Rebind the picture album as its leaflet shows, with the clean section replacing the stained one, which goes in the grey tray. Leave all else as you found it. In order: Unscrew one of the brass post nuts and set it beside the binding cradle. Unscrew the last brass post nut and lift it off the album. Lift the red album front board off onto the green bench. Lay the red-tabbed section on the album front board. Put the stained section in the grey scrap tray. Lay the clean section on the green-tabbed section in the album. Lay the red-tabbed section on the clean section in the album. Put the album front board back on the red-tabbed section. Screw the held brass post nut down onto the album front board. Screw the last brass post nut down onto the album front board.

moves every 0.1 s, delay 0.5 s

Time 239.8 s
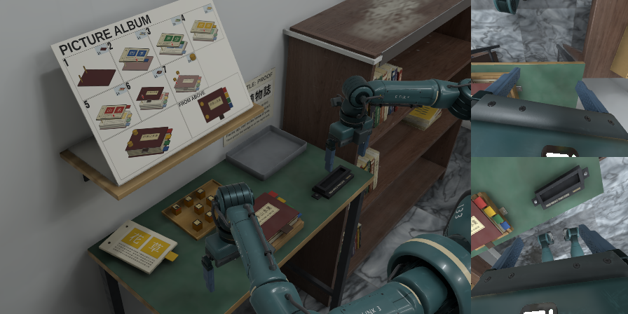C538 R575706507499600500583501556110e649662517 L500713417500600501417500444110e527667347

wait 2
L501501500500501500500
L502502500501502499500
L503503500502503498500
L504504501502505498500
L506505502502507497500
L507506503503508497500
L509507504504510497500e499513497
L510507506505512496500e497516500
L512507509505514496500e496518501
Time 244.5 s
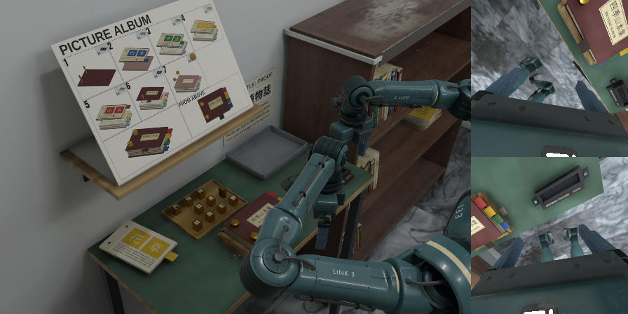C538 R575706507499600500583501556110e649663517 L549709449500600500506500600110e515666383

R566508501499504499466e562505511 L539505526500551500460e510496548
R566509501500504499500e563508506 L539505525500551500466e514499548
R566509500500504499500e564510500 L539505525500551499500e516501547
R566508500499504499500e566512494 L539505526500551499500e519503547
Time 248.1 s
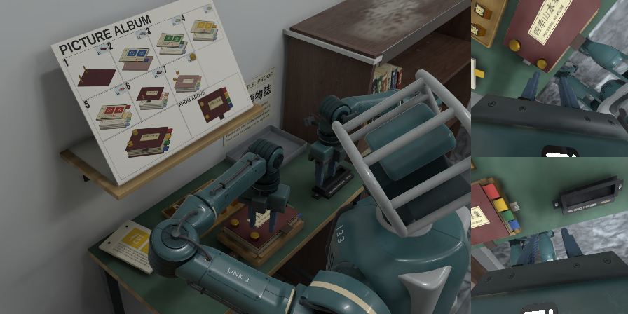C538 R559717502500600500570500572046e626677535 L515715455500600500595500468038e472667394

hold
L502507508500502500500
L505513515500504500500
L506515517500504500500
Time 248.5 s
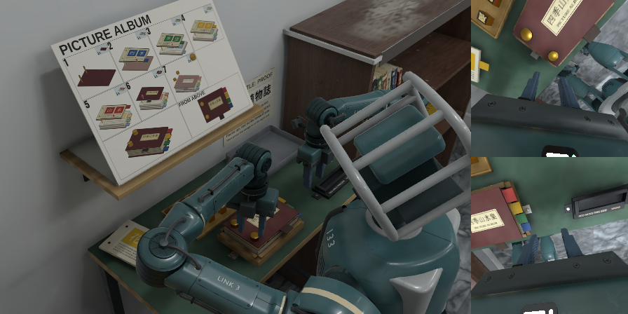C538 R553717500500600500568500573046e619677535 L510715452500600500595500470038e469667390

L505513515500504499500
L503508509
L501503503
hold
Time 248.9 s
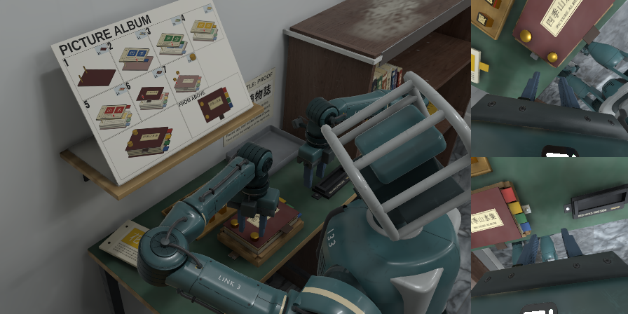C538 R554717500500600500568500573046e619677535 L511716453500600500595501469038e469667391

hold
L500505500
L500511501
L500513501
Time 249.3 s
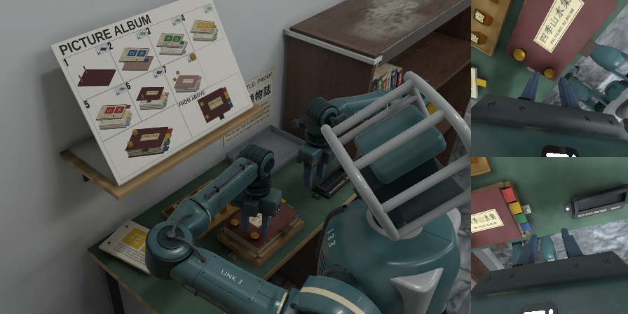C538 R554717500500600500568500573046e619677535 L513721459500600500593499464038e471670397

L500511501500500501500
L499509500
L499507500
L500504500
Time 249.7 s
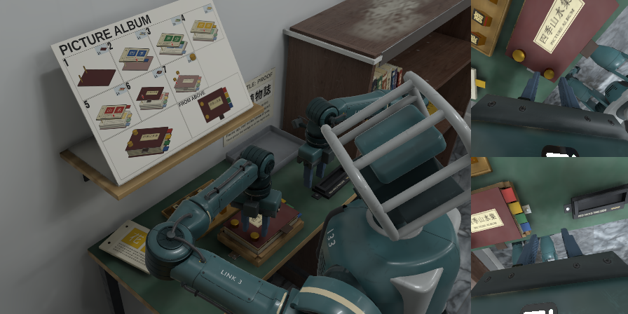C538 R554717500500600500568500573046e619677535 L513723459500600500593500464038e471671397

hold
hold
hold
L500500500501500500462
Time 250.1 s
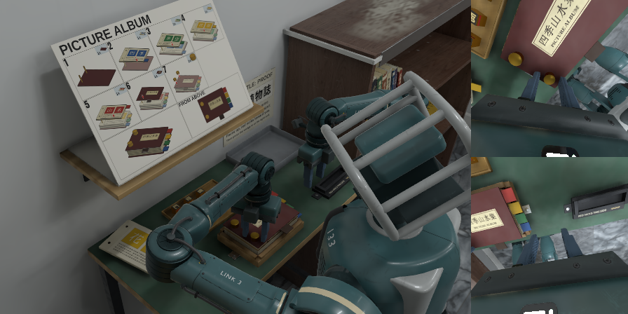C538 R554717500500600500568500573046e619677535 L513728460500600500593500464038e470673398

hold
L500500500500500500500
hold
hold
hold
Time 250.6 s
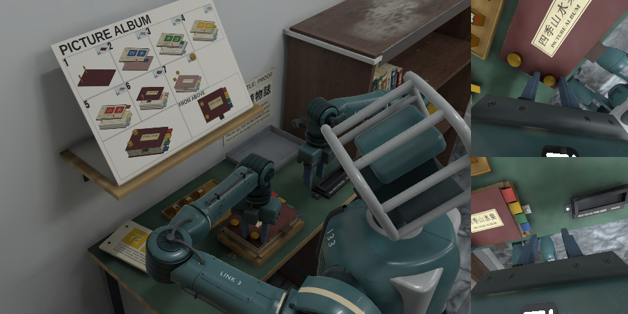C538 R554717500500600500568500573046e619677535 L513728460500600500593500464038e470674398

L500500500500498500500
L500500500500493500500
L500500500500479500500e501494500
L500500500500461500500
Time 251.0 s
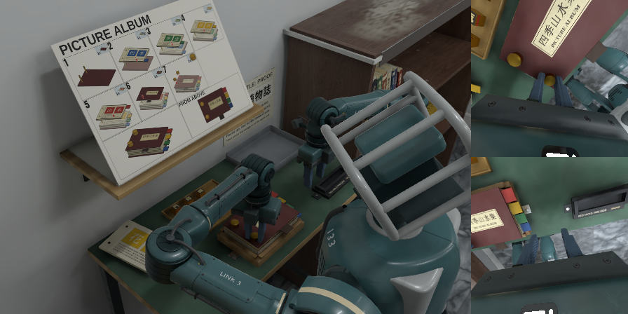C538 R554717500500600500568500573046e619677535 L513728460500600500593501464021e470674398

L500500500500449500500
L499500500500445500500e502490499
L499500500500444500500
L499500500500444501500
L499500500500444501500
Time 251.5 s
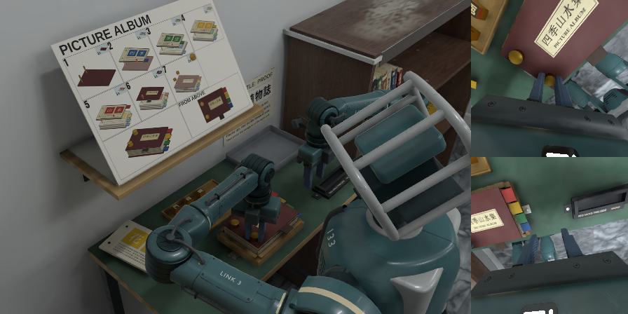C538 R553717500500600500568500573046e619677535 L513728460500600500597501478021e470673398

L499500500500444501500e503490500
L500500500500444500500
L500500500500444500500e503489500
L500500500499445500500
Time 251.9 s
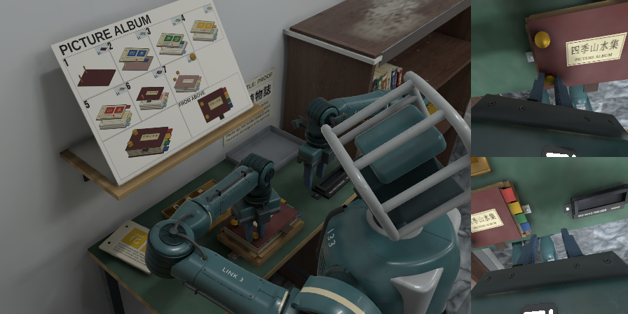C538 R554717500500600500568500573046e619677535 L513728460500600500585500553021e471670397

L500500500499446501500e504488500
L500500500500444501500
L500500499500444500500
L500499499500445500500e504488499
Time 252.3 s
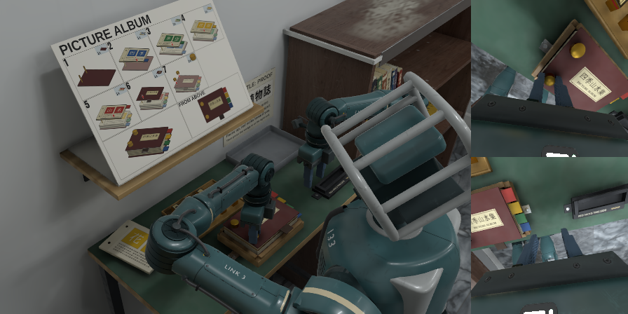C538 R554717500500600500568500573046e619677535 L513728460500600500517500598021e472666397

L500499499500444500500
L500499500500445500500e507485500
L500499500500444501500
L500499500500444501500
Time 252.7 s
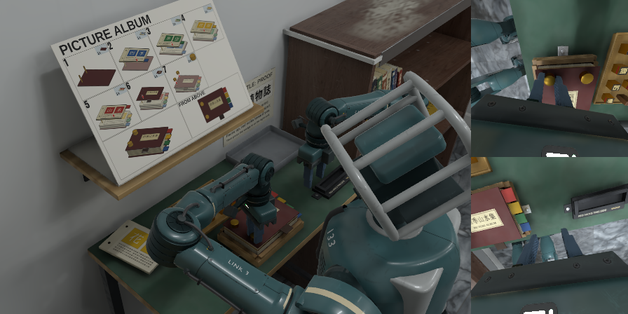C538 R554717500500600500568500573046e619677535 L513728460500600500440500580021e473662397

L500499500500445500500e508485500
L500499500500445500500
L500499500500445501500
L499499500500444501500e511483501
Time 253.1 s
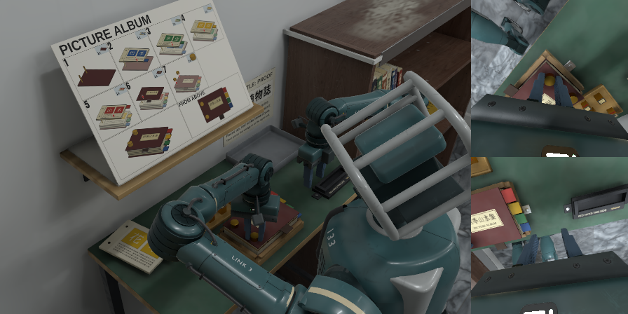C538 R553717500500600500568500573046e619677535 L513728460501600500400501510021e475656397

L499499500500444500500
L500499500500444500500e515482502
L500499500500445501500
L500499500500457501500
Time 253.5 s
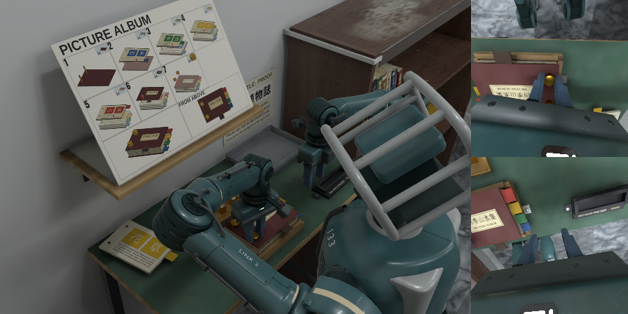C538 R554717500500600500568500573046e619677535 L513728460501600500425501433021e479650397

L499499501500479500500
hold
hold
L500499500500500500500
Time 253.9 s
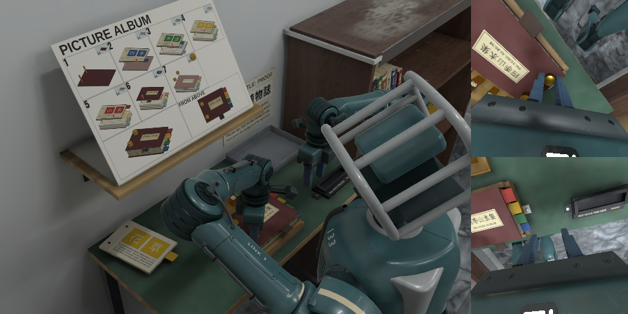C538 R554717500500600500568500573046e619677535 L513728460501600501498501400021e483643397

hold
hold
hold
L500499500500505500511
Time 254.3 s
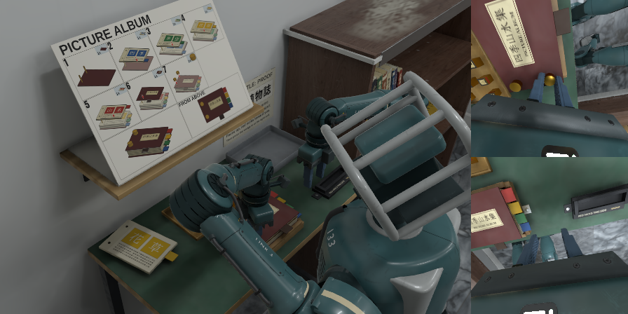C538 R553717500500600500568500573046e619677535 L513728460500600501537501407021e486640397

L500499500500513500500
L500500500500530500500e494507500
L501501500499545500500
L501500500499553500500
L500500499500554500500e487516498
L500500499500554499500
L500500500500555500500e491515499
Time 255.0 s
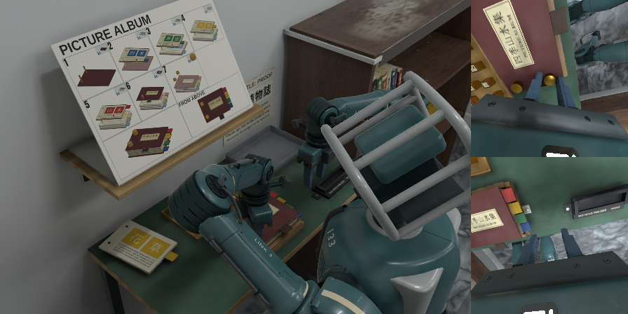C538 R554717500500600500568500573046e619677535 L513728460500600501529501404032e486641397

L500501500500554500500
L501500500500555500500e493514501
L500500500500555500500
L500500500500554500500e494512501
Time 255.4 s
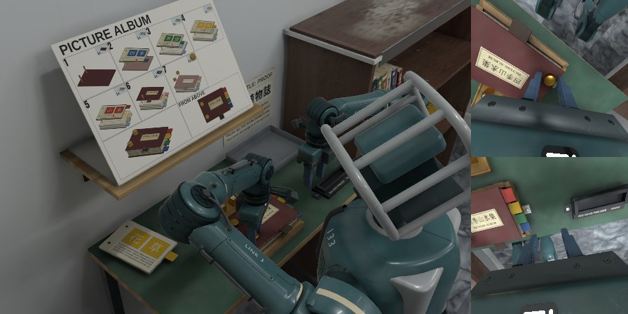C538 R553717500500600500568500573046e619677535 L513728460500600500457500410032e481647397

L500501500499554500500
L500500500500555500500e496512501
L500500500500554499500
L500500500500554500500e496510500
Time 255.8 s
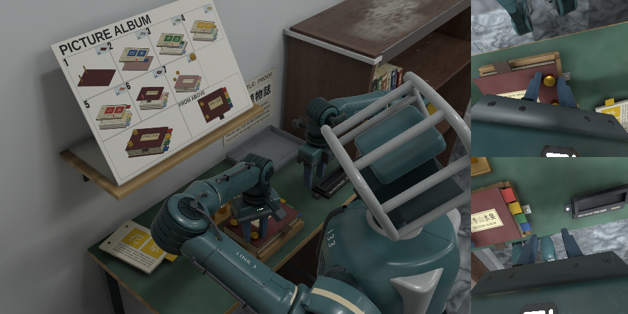C538 R554717500500600500568500573046e619677535 L513728460500600500405500469032e477654397

L500500500500555500500
L500500500500554500500
L500500500500555499500e497509500
L500500500500555500500
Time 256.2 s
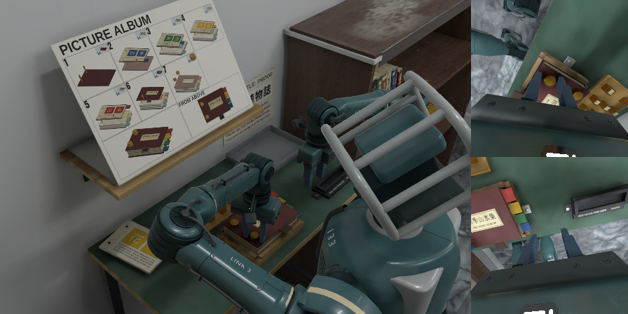C538 R554717500500600500568500573046e619677535 L513728460500600500412500548032e474659397

L500500500500555500500
L500501500500555500500e498509501
L500500500500555500500
L500500500500555500500
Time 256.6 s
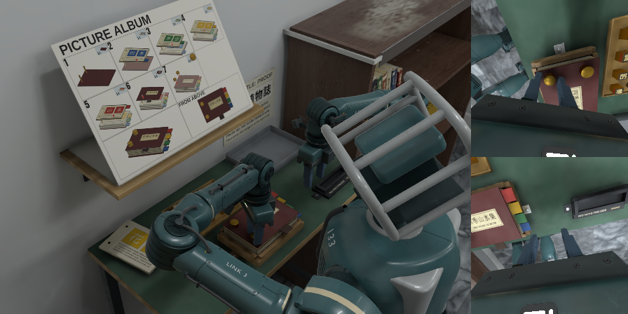C538 R554717500500600500568500573046e619677535 L513728460500600500475500597032e472665397

L500500500500554500500e499507501
L500500500500554500500
L501500500500554500500e499505500
L500500500500551499500
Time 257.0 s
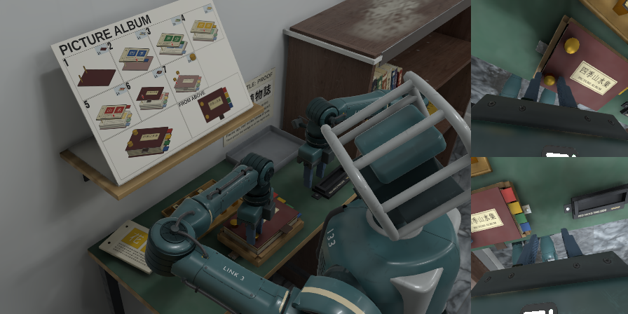C538 R553717500500600500568500573046e619677535 L513728460500600500553500585032e471668397

L500500500500532500500
L499500500500512500500
L500500500
hold
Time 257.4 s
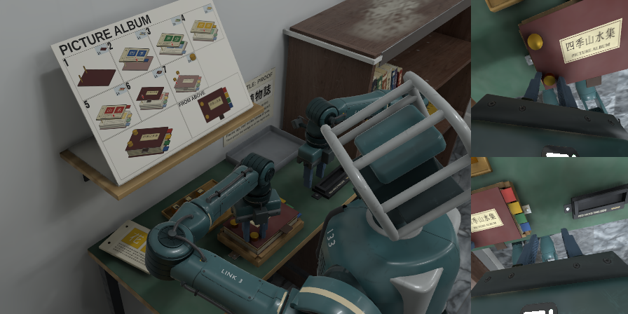C538 R554717500500600500568500573046e619677535 L513728460499600500598501519032e471672398

L500500500500498500468
L500500500500495500500
L500500500500488500500
L501500500500471500500e501494500
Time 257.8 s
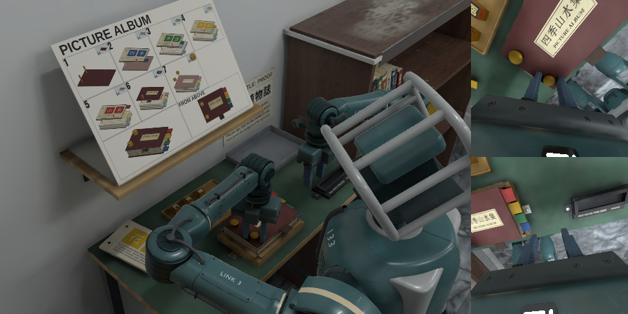C538 R554717500500600500568500573046e619677535 L513728460499600501595501470032e470674398

L500500500500454500500
L500500500500447500500
L500500500500445500500e502491500
L500500500500445500500
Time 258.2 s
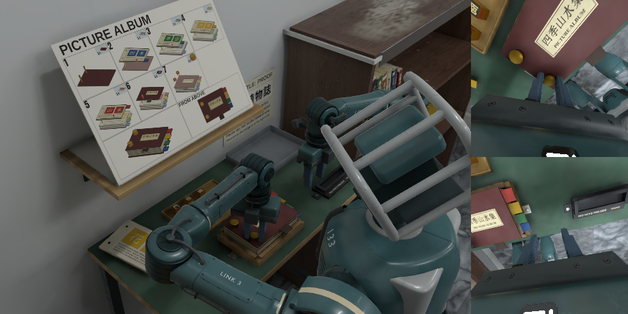C538 R554717500500600500568500573046e619677535 L513728460500600501596501473022e470674398

L500500500500445501500
L500500500500446501500e502491499
L500500500500445500500
L500500500500445500500e503490500
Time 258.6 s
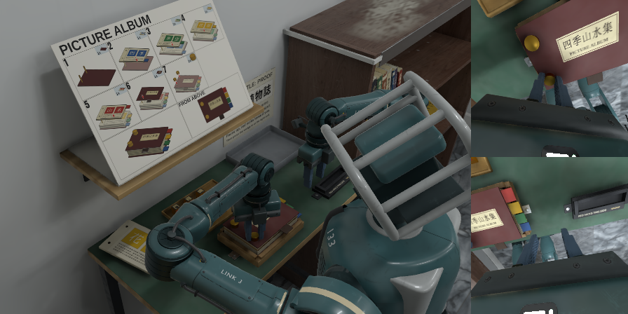C538 R554717500500600500568500573046e619677535 L513728460500600500595500531021e471672397

L500500500500445500500
L500500500500445500500e504489500
L500500500499446500500
L500500500499445500500
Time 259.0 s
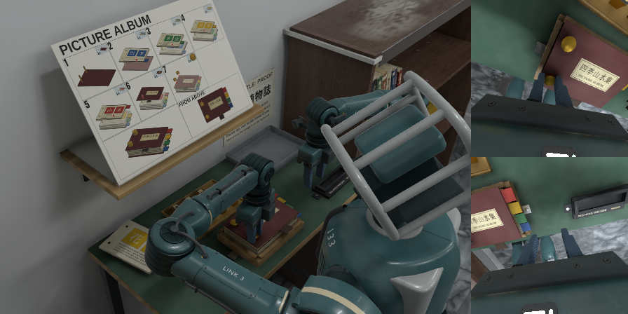C538 R554717500500600500568500573046e619677535 L513728460500600500542500591021e472668397

L500500500500445501500e505487500
L500500500500446501500
L500500500500446500500e505487499
L500500500500445500500
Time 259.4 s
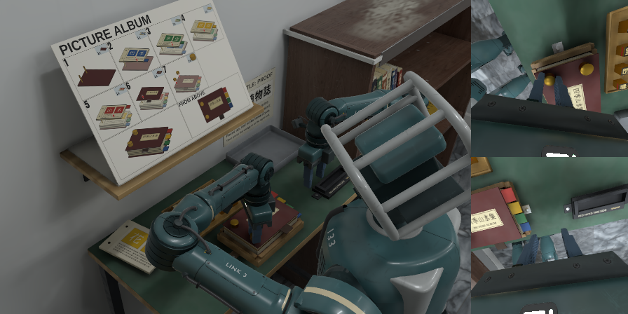C538 R554717500500600500568500573046e619677535 L513728460500600500463500593021e473663397

L500500500500445500500
L500500500500445500500e507485499
L500500500500445501500
L500499500500445501500
